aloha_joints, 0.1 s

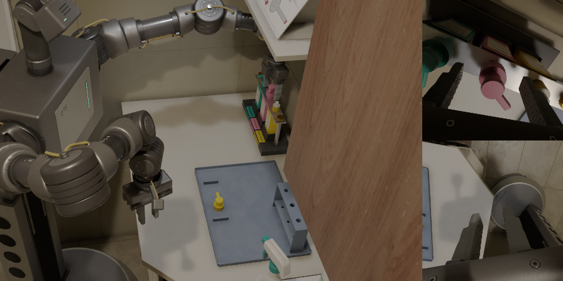R joints 127 32 -109 132 -70 24 52, 401 -204 275, 0 0 -100, -68 -73 0, 28. L joints 104 36 -130 40 -79 31 129, 618 539 182, 0 0 -100, 58 -82 0, 73. Torso joints 775. Base. Camera 686 -1036 1327, -13 73 -67, 97 22 6
[1.819, 0.622, -2.262, 0.695, -1.371, 0.542, 2.243, 0.66, 2.218, 0.552, -1.907, 2.307, -1.216, 0.416, 0.914, 0.25, 0.775, 0.000, 0.000, 0.000]

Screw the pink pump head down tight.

[1.771, 0.611, -2.154, 0.602, -1.442, 0.475, 2.665, 0.66, 2.218, 0.551, -1.907, 2.305, -1.216, 0.418, 0.913, 0.25, 0.775, 0.000, 0.000, 0.000]
